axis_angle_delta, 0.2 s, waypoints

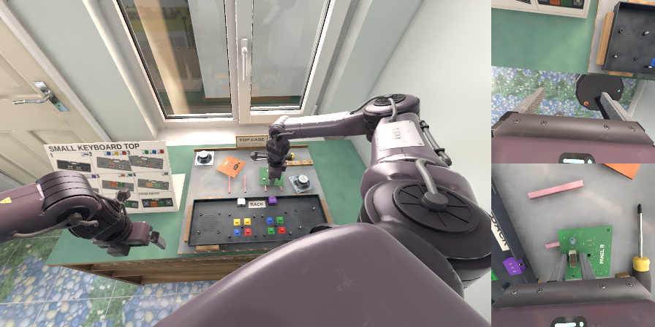R 445 -398 40, 0 0 -100, 80 -60 0, 24. L 404 123 174, 0 0 -100, -50 -86 0, 110. Base. Head -33 51. Camera 120 -43 732, 52 -34 -78, -55 -84 0

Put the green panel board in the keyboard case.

right position: 0.1 0.0 -0.3; rotation: 0.85 0.34 0.39 0.1; gripper: 0.7
left position: 0.0 0.0 0.0
base: 0.0 0.0 0.0
